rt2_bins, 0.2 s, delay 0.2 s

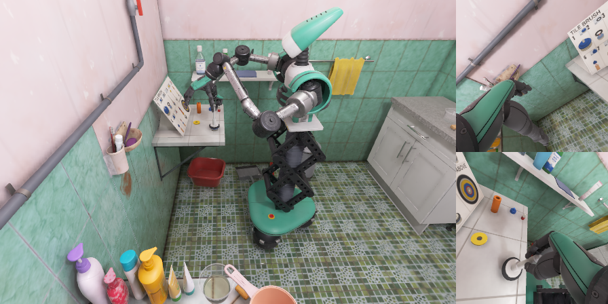R 490 -172 972, 4 -2 -100, -35 -94 1, 7, tips 15 35 125, 24 55 125, 5 59 125, -10 43 56, -22 42 51. L 538 204 1195, 0 0 -100, -100 0 0, 96, tips 15 12 123, 21 -106 124, 4 -106 125, -13 -107 122, -28 -104 102. Base. Camera 435 1240 1660, -2 -81 -59, -100 2 1

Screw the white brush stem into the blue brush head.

0 128 129 129 128 127 216 218 128 125 128 128 130 128 128 131 128 128 128 128 128 128 128 128 128 128 128 128 128 0 128 128 128 128 128 128 128 128 128 128 128 128 128 128 128 128 128 128
